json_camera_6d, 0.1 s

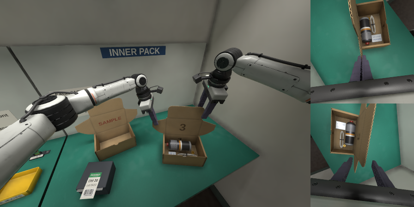R 239 35 523, 2 68 73, 7 -73 68, 64. L 4 108 594, 31 82 49, -7 53 -84, 2. Base. Camera 589, 0 -85 -53
{"right": {"position": [0.239, 0.035, 0.523], "rotation": [-0.998, -0.038, 0.059, 0.068, -0.729, 0.681], "gripper": 0.064}, "left": {"position": [0.004, 0.108, 0.594], "rotation": [0.949, -0.223, -0.221, -0.071, 0.534, -0.842], "gripper": 0.002}, "base": [0.000, 0.000, 0.000]}

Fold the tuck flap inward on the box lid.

{"right": {"position": [0.188, 0.034, 0.526], "rotation": [-0.998, -0.039, 0.059, 0.069, -0.730, 0.680], "gripper": 0.064}, "left": {"position": [0.004, 0.109, 0.593], "rotation": [0.949, -0.222, -0.223, -0.074, 0.532, -0.844], "gripper": 0.000}, "base": [0.000, 0.000, 0.000]}
